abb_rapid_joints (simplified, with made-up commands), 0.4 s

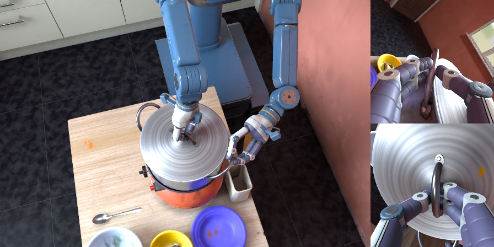R joints 132 4 49 -12 -73 -134, 705 -305 421, 16 -16 -97, -66 71 -23, 0, tips 0 -3 145, 12 5 146, -12 5 146. L joints 109 -21 39 107 -40 29, 800 -178 401, 53 -83 -19, -46 -47 76, 3, tips 0 12 145, 12 -7 146, -12 -10 147. Torso joints 513. Camera 1133 -374 1381, -44 8 -90, 24 97 -3
T_ROB_R: MoveAbsJ [132.3,4.3,48.8,-12.3,-73.0,-133.9], v10, fine, tool0;
T_ROB_R: g_MoveTo 0.0;
T_ROB_R: Set_thumb [0.0,-2.5,144.7];
T_ROB_R: Set_index [11.5,5.2,146.0];
T_ROB_R: Set_middle [-11.5,4.9,146.5];
T_ROB_L: MoveAbsJ [109.0,-20.8,39.0,106.6,-39.8,28.7], v10, fine, tool0;
T_ROB_L: g_MoveTo 3.2;
T_ROB_L: Set_thumb [0.0,11.8,145.4];
T_ROB_L: Set_index [11.5,-7.2,146.4];
T_ROB_L: Set_middle [-11.5,-9.7,147.0];
Set_torso [512.7];

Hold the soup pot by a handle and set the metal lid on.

T_ROB_R: MoveAbsJ [132.2,4.3,48.7,-12.2,-73.1,-133.9], v10, fine, tool0;
T_ROB_R: g_MoveTo 37.5;
T_ROB_R: Set_thumb [0.0,-28.0,145.0];
T_ROB_R: Set_index [11.5,26.2,147.0];
T_ROB_R: Set_middle [-11.5,27.1,146.6];
T_ROB_L: MoveAbsJ [109.0,-20.7,39.0,106.4,-39.8,28.9], v10, fine, tool0;
T_ROB_L: g_MoveTo 0.0;
T_ROB_L: Set_thumb [0.0,1.9,141.4];
T_ROB_L: Set_index [11.5,-3.5,145.2];
T_ROB_L: Set_middle [-11.5,0.1,142.9];
